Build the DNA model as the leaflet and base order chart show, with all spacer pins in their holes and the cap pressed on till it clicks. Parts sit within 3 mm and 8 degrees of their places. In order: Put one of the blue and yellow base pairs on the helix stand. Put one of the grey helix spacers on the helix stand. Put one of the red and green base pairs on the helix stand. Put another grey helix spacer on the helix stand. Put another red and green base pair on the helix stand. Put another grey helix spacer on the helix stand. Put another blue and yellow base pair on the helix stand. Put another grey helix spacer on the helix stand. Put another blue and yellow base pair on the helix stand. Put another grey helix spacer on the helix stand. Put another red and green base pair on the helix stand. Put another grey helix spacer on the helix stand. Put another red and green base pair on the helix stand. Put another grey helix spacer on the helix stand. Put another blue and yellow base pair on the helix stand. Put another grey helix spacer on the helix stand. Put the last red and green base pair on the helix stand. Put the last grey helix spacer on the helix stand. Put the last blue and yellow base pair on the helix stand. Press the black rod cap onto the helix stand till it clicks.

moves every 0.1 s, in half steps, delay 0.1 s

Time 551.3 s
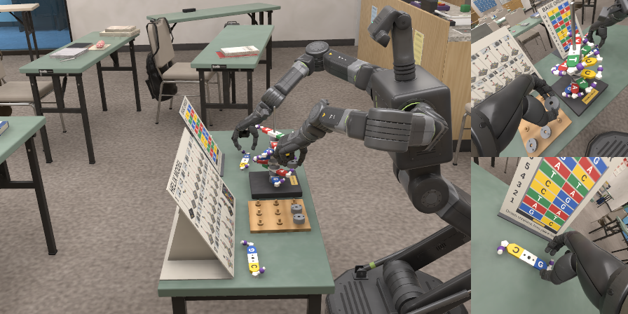C524 R503691702500600500402500519039t515520625i524573625m507574626r490541566l478539559e578616753 L538659610509595530596500471028t515474624i524431625m506431625r490459558l479460552e582597515

L488390537500490500500e494440540
L486396542500490500500e493438547
L483396548500490500500r499499499l500499499e491438554
L483402551500490500500e488444559
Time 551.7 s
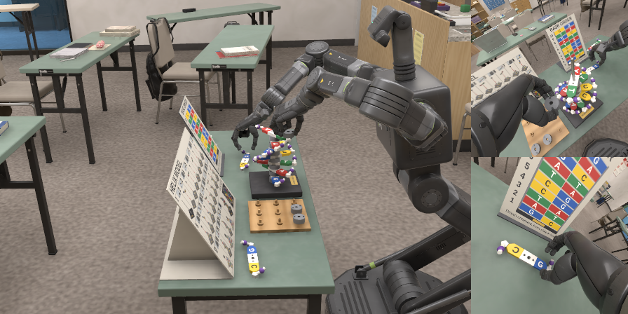C524 R503690702500600500402500518039t515520625i524573625m507574626r490541566l478539559e578616753 L535637618507595530598499478028t515474624i524431625m506431625r490459557l479459552e581584525

L481406555500490500500e487446564
L478424563500492500500
L475446569501496501500
L477478565
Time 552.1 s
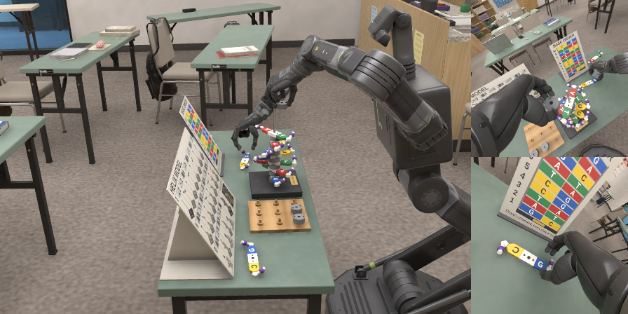C524 R503690702500600500402500518039t515520625i524573625m507574626r490541566l478539559e578616753 L531621629506595530599499484028t515474624i524431625m506431625r490458556l478458551e579576535

L481504552
L490520530
L496524510e493500513
L501518499
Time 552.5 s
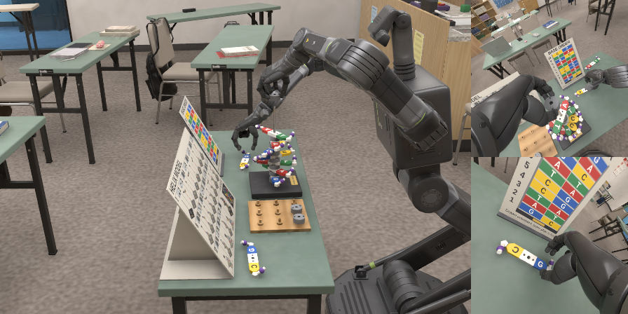C524 R503691702500600500402500518039t515520625i524573625m507574626r490541566l478539559e578616753 L527620641505595530599499485028t515474624i524431625m506431625r490458556l478458551e573574546

hold
hold
hold
hold
hold
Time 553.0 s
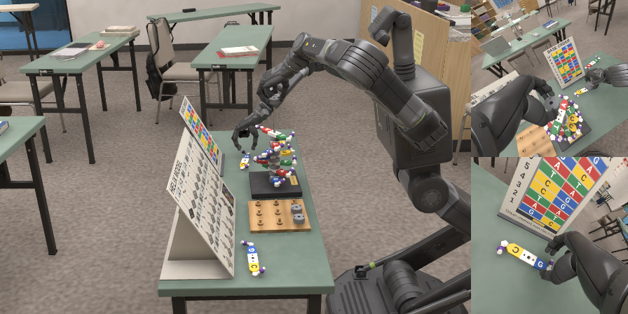C524 R503691702500600500402500518039t515520625i524573625m507574626r490541566l478539559e578616753 L527623641505595531599500485028t515474624i524431625m506431625r490458556l478458551e573574546

L501498496
L503498494
hold
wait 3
L503502497500502500500
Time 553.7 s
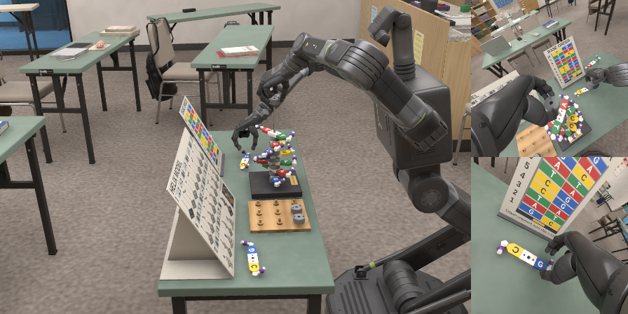C524 R503691702500600500402500518039t515520625i524573625m507574626r490541566l478539559e578616753 L527623640505595531599500485028t515474624i524431625m506431625r490458556l478458551e573574545

L503506497
L503508497
L501508499
L501506499
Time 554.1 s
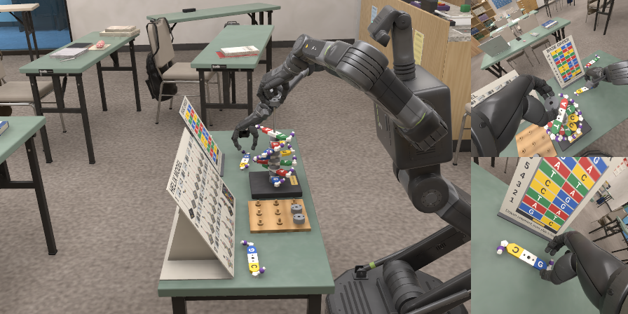C524 R503691702500600500402500519039t515520625i524573625m507574626r490541566l478539559e578616753 L527625640505595531599500484028t515474624i524431625m506431625r490458556l478458551e573574545

L501508499t501480494r500499499
L503508497
L503508497
L503506497
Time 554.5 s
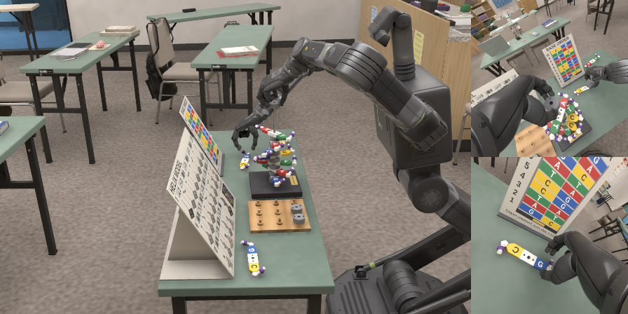C524 R503691702500600500402500518039t515520625i524573625m507574626r490541566l478539559e578616753 L527627640505595531599500484028t515474624i524431625m506431625r490457556l478458551e572575545

L503506497
hold
hold
hold
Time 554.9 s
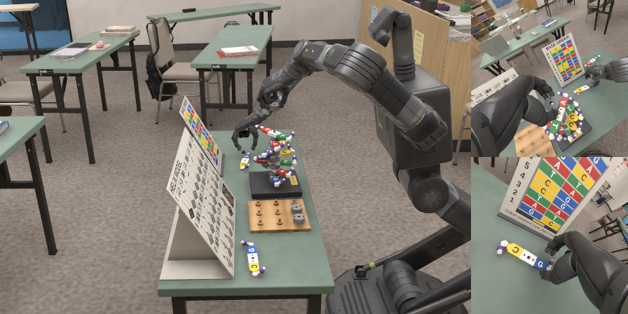C524 R503691702500600500402500518039t515520625i524573625m507574626r490541566l478539559e578616753 L527628640505595531599500484028t515474624i524431625m506431625r490457556l478458551e572575545

L501510499
L501526499
L501548499
L503562497e486514503
L503562497e486514506
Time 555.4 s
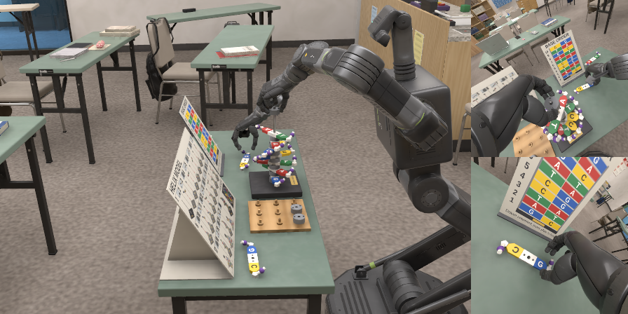C524 R503691702500600500402500519039t515520625i524573625m507574626r490541566l478539559e578616753 L527633640505595531599500484028t515474624i524431625m506431625r490457556l478458551e570577545

L503554497e486514506
L501538499
L501526499
L503516497
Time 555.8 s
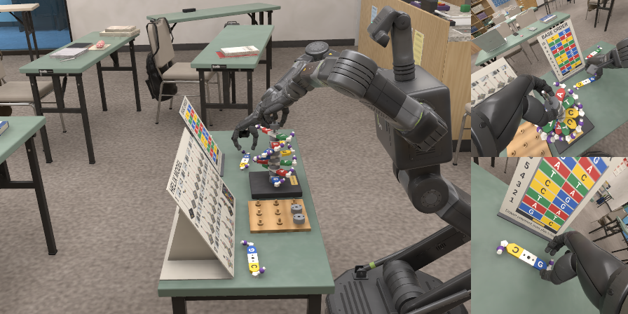C524 R503691702500600500402500519039t515520625i524573625m507574626r490541566l478539559e578616753 L527646641505595531599500484028t515474624i524431625m506431625r490457556l478458551e567580546

L503510497
L501506499
L501504499
hold
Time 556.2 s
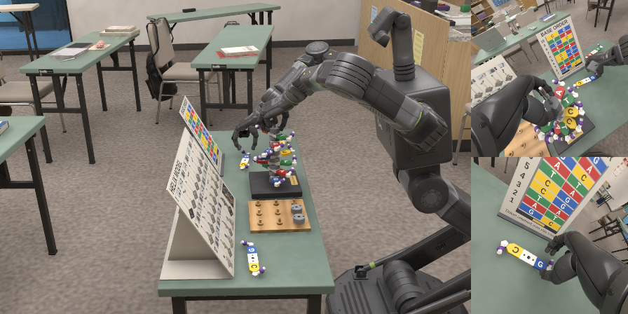C524 R503691702500600500402500519039t515520625i524573625m507574626r490541566l478539559e578616753 L527648640505595531599500484028t515474624i524431625m506431625r490457556l478458551e566581547

hold
R501506499 L503498497t501485496i499508498m500509497
R503516497 Lt500495499i500503499m500503499
R503526497 Lt500501500i500499500m500499500
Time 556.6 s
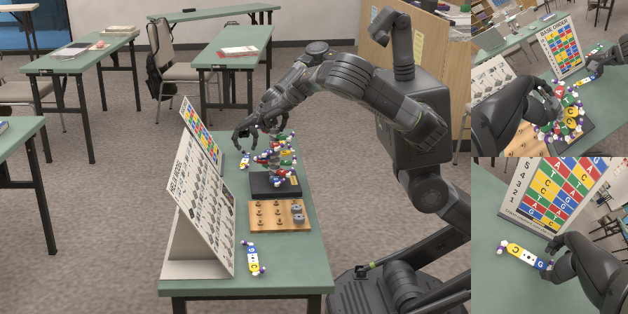C524 R503691702500600500402500518039t515520625i524573625m507574626r490541566l478539559e578616753 L527648640505595531599500484028t515474624i524431625m506431625r490457556l478458551e566581547

R500530497 Lt500501500i500498500
R501528499 Lt500501500i500498500m500498500
R501522499t500505500i500497500m500496500e493508496 L501496496t500502500i500498500m500498500
R501516499t500507500i500495500m500494500e494502494 L499482484t500506500i500495500m500494500r500501501l500501501
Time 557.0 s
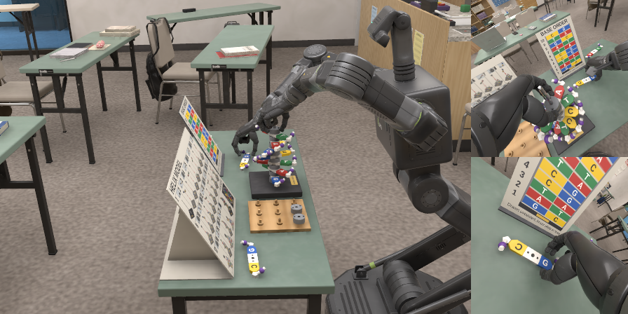C524 R503697702500600500402500519039t515520625i524573625m507574626r490541566l478539559e577619753 L527648640505595531599500484032t515476624i524429625m506430625r490457556l478458551e566581547

R500510497i500495500m500494500 L499464470t500507500r500501502
R503504497t500506500i500495500m500494500 L505456451t500505500r500500505l500501504
Rt500506500i500495500m500494500 L515464435r500501504l500501504
Ri500495500m500494500 L525480425r500501507l501501506
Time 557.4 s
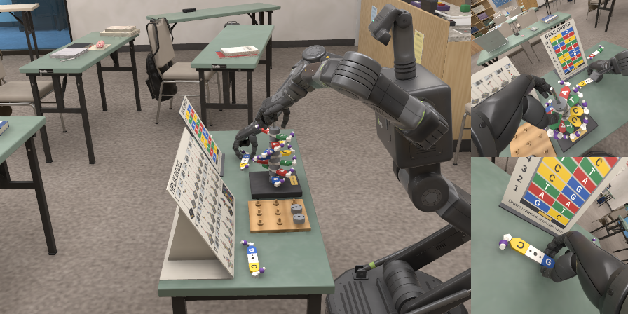C524 R503700702500600500402500518025t514527625i524567625m507567626r490541566l478539559e576620752 L527642633505595531599500484044t515483624i524425625m506424625r490458559l478460553e572580537

Rt501502499i500499500m500498499 L532500421500504500500m501500500l501501504
Rt501510497i499496499m499495498r500500499l500500499 L529520432500512500500r500501505l501501504e541534431
Rt502519494i499493498m499492496r500500497l501500497 L520530446500522500500i500499500r500500502l500500502
Rt503524492i499490497m499489496 L514542455499530499500
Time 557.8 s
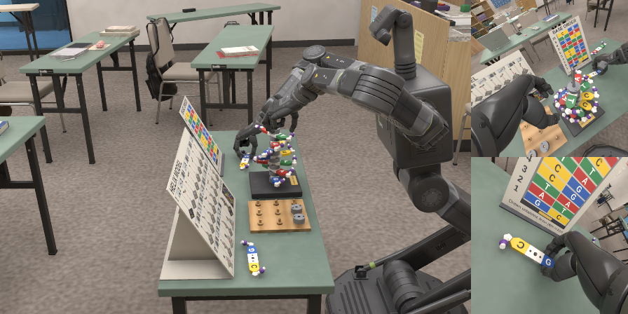C524 R503700702500600500402500518023t514528625i524565626m506565626r490541566l478539559e576620752 L533643618507595531598500478044t515483624i524424625m507424625r490460565l479461559e580587522

R501496501500500500500i499490497r500500497l501501497 L513554456499534499500
R501474501m500489496r500500497l501501497 L514566452500536500500
R503446500e511476506 L515572449500538500500
R509422494r500500497l500500498e517464509 L517574446499538501500
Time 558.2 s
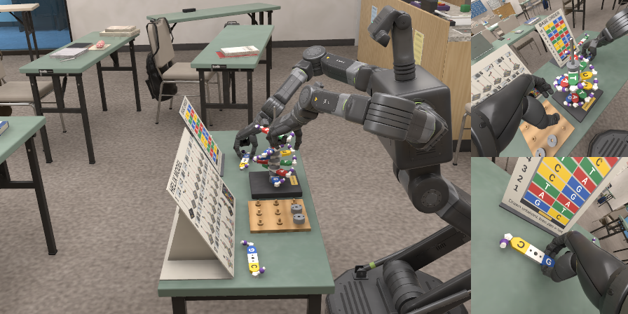C524 R503697702500600500402500518021t514529624i524565625m506565626r490541562l479540555e577618753 L535656608515595528589500455044t515483624i524424625m507424625r490459566l478461559e584601511

R514416492500496500500i498489497r500500497l500500498e520462509 L516570448499536501500e523554469
R516432493500486500500 L513564453500536500500
R513450493500476500500r500501497l500501498 L510556462501536501500
R520456489499472499500 L509548469500534500500
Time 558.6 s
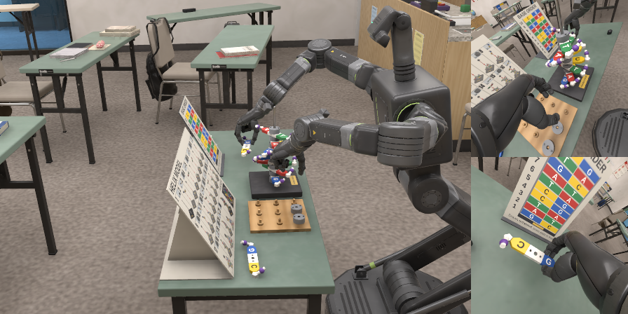C524 R506682700499600500401499512021t515529624i524565626m507565626r490540559l479540553e582613755 L538670598521595523574500433044t515483624i524424625m507424625r490459566l478461559e589612506

R526440483499468499500 L506540475499530501500
R531424478499464499500 L507544476499520501500
R531416472497462500500r499501499l500501499e530474510 L510550476
R529416466497462500500 L509544480
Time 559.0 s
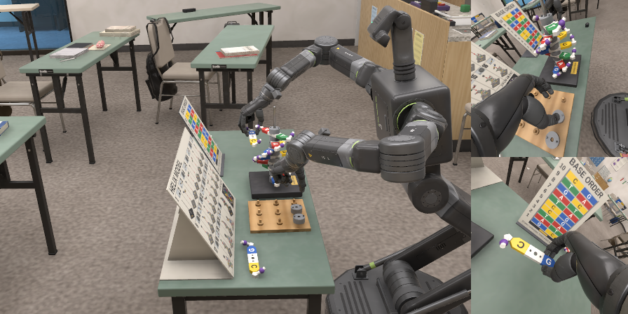C524 R510672697500600500400500491021t515529624i524565626m507565626r490541557l479541552e587611758 L539679593525595519562500421044t515483624i524424625m507424625r490459566l478461559e589617505

R526418461500460500500 L506532489
R522424459500460500500 L501518496
R517428458499460499500
R513436459499460499500
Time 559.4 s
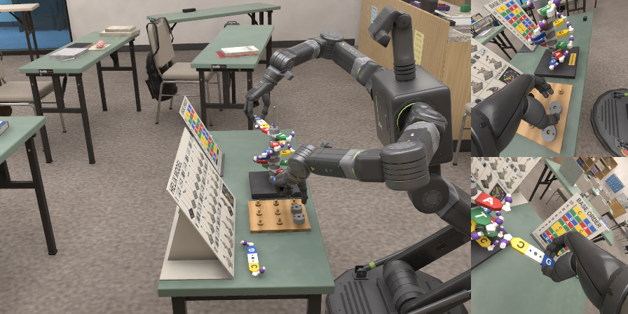C524 R516653688500600499408500460021t515529624i524565626m507565626r490542556l478542551e590605758 L540686590525595519561500421044t515483624i524424625m507424625r490459566l478461559e590620504

R509442460499460499500
R506448458499460499500
R505450456499460499500e472480474
R502450453499460499500e469480471
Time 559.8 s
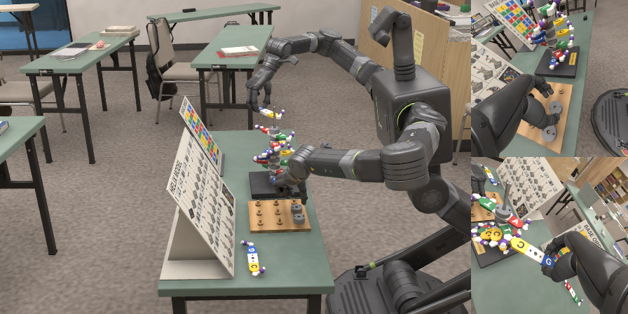C524 R517642679502600499424500435021t515529624i524565626m507565626r490542556l478542551e585601754 L540686590525595518561500421044t515483624i524424625m507424625r490459566l478461559e590620504

R499448450499460501500e463482466
R499448445500460500500e456484459
R498446441499462499500e455480452
R498448443499464499500
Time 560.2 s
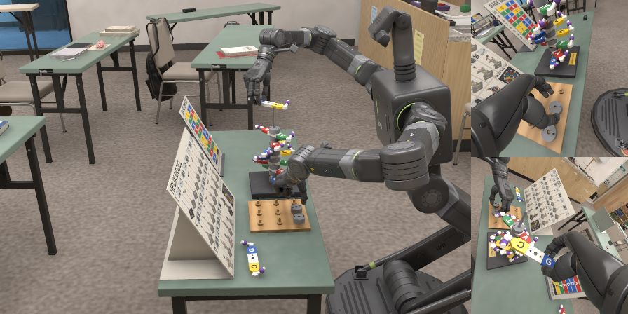C524 R516631668502600499446500416021t515529624i524565626m507565626r490542556l478542551e577597745 L540686590525595518561500421044t515483624i524424625m507424625r490459566l478461559e590620504

R499456453499466499500
R500466463499468499500
R502474467500472500500
R505472451500482500500
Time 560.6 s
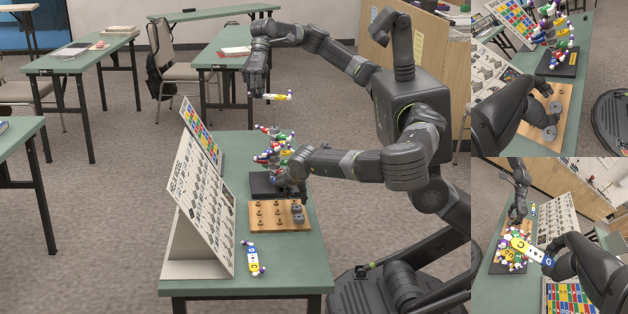C524 R516623659504600499467500405021t515529624i524565626m507565626r490542556l478542551e569595737 L540686590524595519561500421044t515483624i524424625m507424625r490459566l478461559e590621504

R510472431e478476452
R515486429e483476457
R517504441e490486473
R512520469
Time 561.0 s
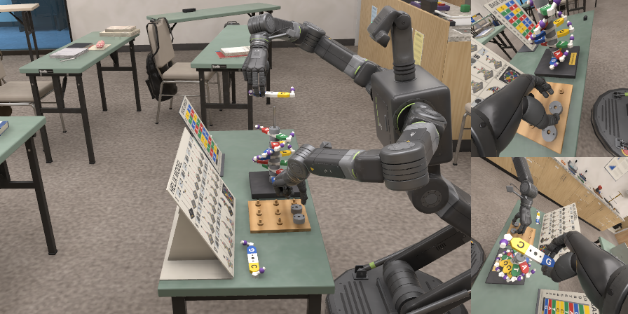C524 R518619645504600500473501404021t515529624i524565626m507565626r490542556l478542551e566591728 L540686590524595519561500421044t515483624i524424625m507424625r490459566l478461559e590620504

R506526489
R501518501
hold
hold
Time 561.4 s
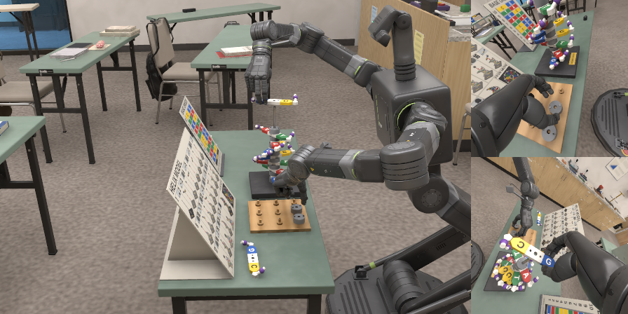C524 R518624643504600499473501404021t515529624i524565626m507565626r490542556l478542551e565593728 L540687590525595518561500421044t515483624i524424625m507424625r490459566l478461559e590620504

hold
hold
Rt502521493i499489496r500501499
R501498504 L500498506
hold
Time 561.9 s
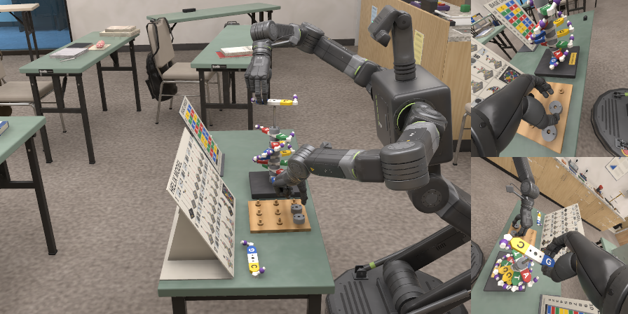C524 R518624643504600499473500404021t514529624i524564625m507565626r490543556l478542551e565593728 L540686590525595519561500421044t515483624i524424625m507424625r490459566l478461559e590620504

L501496504
R503498503
hold
hold
R504500501499500504500
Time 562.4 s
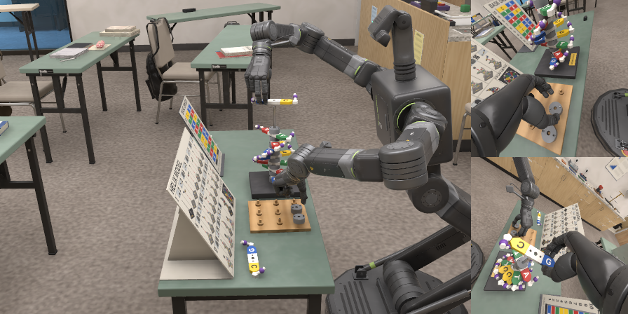C524 R518624643504600499473500404021t514529624i524564625m507565626r490543556l478542551e565593728 L540686591525595519561500421044t515483624i524424625m507424625r490459566l478461559e590620504

R506500503497502506500
R507502504496502507500
R504506504
R501508501
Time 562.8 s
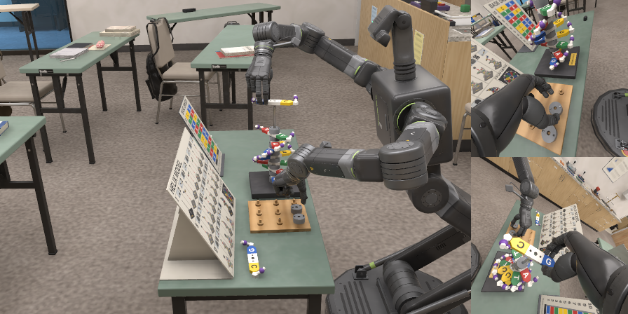C524 R519625643500600497472497404021t514529624i524564625m507565626r490543556l478542551e566593731 L540686591524595519561500421044t515483624i524424625m507424625r490459566l478461559e590620504

R501508501
R501508501
R501508501
R503508503
